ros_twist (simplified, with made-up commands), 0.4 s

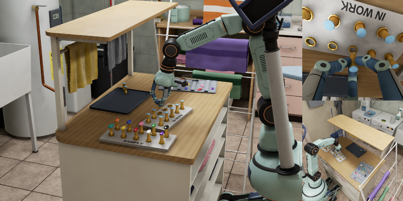R 446 62 920, 19 1 -98, 45 89 10, 5, tips 0 -11 145, 12 6 145, -7 4 145. Base. Camera -60 1735 1600, 29 -89 -36, -95 -31 0

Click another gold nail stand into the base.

twist: {linear: {x: 0.004, y: -0.001, z: -0.053}, angular: {x: 0.02, y: -0.02, z: 0.00}}
gripper: {position: 0.008}
thumb: {thumb_x: 0.000, thumb_y: -0.009, thumb_z: 0.009}
index: {index_x: 0.012, index_y: 0.004, index_z: 0.012}
middle: {middle_x: -0.013, middle_y: 0.009, middle_z: 0.014}
cmd_vel: {linear: {x: 0.000, y: 0.000}, angular: {z: 0.000}}
